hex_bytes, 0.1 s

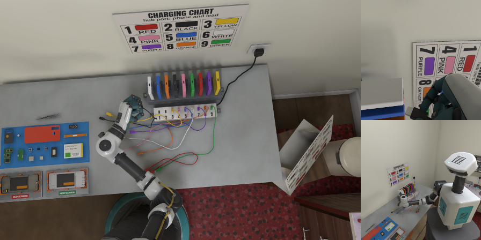R -160 1083 246, 78 49 40, -18 -44 88, 4, tips 19 34 106, 18 61 108, 7 45 65, -10 42 58, -22 41 52. Base. Camera 2091, -1 99 17, 100 1 0

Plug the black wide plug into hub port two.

81772491384F7CF7C2FFF7FD7F380B7F580C80A800800800800800800800800800800800800
